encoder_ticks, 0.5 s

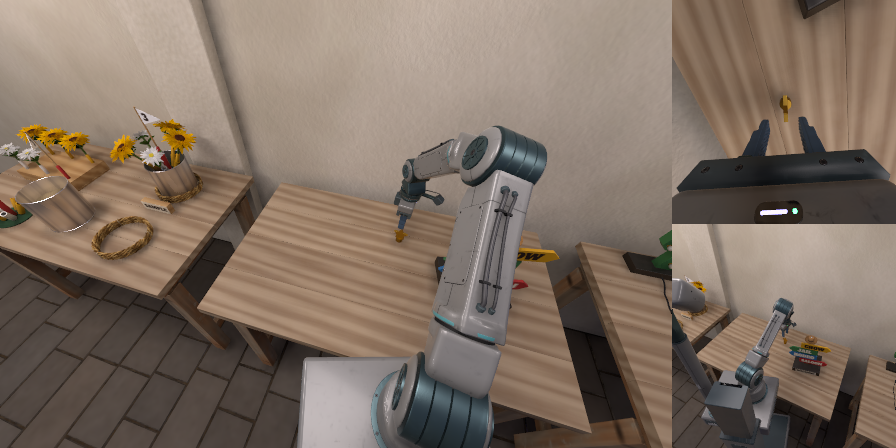R joints 24 53 23 87 -26 45 -56, 637 -95 106, 1 0 -100, -90 43 -1, 41. Torso joints 555. Base. Camera 2 149 804, 66 0 -75, -1 -100 0
2325,2647,2312,3035,1750,2564,1414,41,555,0,0,2048

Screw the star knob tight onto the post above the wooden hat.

2317,2675,2293,3039,1744,2529,1435,31,555,0,0,2048
